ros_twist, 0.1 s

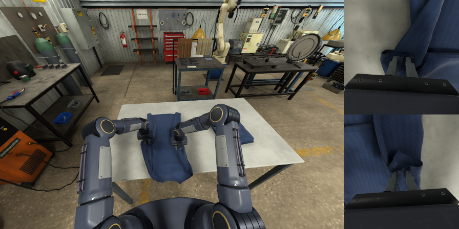R 513 -104 826, 1 0 -100, 0 -100 0, 21. L 593 136 819, 0 0 -100, -1 -100 0, 20. Base. Camera 57 -8 1606, 73 -8 -68, -10 -99 0

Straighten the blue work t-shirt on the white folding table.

right_twist: {linear: {x: 0.001, y: 0.012, z: 0.001}, angular: {x: 0.00, y: 0.02, z: 0.00}}
right_gripper: {position: 0.015}
left_twist: {linear: {x: 0.000, y: -0.010, z: -0.001}, angular: {x: 0.00, y: 0.00, z: 0.00}}
left_gripper: {position: 0.013}
cmd_vel: {linear: {x: 0.000, y: 0.000}, angular: {z: 0.00}}
